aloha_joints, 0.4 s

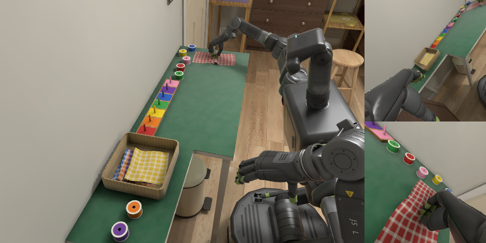R joints 111 97 -86 59 106 -68 -38, 385 -749 839, 0 0 -100, 100 -7 0, 0, tips 17 39 124, 21 53 124, 5 51 122, -13 63 122, -28 65 109. L joints 129 84 -46 118 123 -110 20, 286 333 1084, 0 0 -100, -86 52 0, 96, tips 15 12 123, 21 -106 124, 4 -106 125, -13 -107 122, -28 -104 102. Torso joints 131. Base. Camera 446 702 1598, 7 -74 -67, -100 -9 -1
[2.257, 1.467, -0.802, 2.064, 2.152, -1.911, 0.352, 1.00, 0.015, 0.012, 0.123, 0.021, -0.106, 0.124, 0.004, -0.106, 0.125, -0.013, -0.107, 0.122, -0.028, -0.104, 0.102, 1.937, 1.695, -1.507, 1.022, 1.842, -1.189, -0.655, 0.00, 0.017, 0.039, 0.124, 0.021, 0.053, 0.124, 0.005, 0.051, 0.122, -0.013, 0.063, 0.122, -0.028, 0.065, 0.109, 0.131, 0.000, 0.000, 0.000]

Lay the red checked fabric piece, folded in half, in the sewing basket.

[2.257, 1.466, -0.802, 2.064, 2.152, -1.911, 0.352, 1.00, 0.015, 0.012, 0.123, 0.021, -0.106, 0.124, 0.004, -0.106, 0.125, -0.013, -0.107, 0.122, -0.028, -0.104, 0.102, 1.957, 1.678, -1.433, 1.008, 1.782, -1.262, -0.633, 0.00, 0.017, 0.043, 0.123, 0.021, 0.050, 0.123, 0.005, 0.050, 0.122, -0.013, 0.063, 0.122, -0.028, 0.065, 0.109, 0.131, 0.000, 0.000, 0.000]
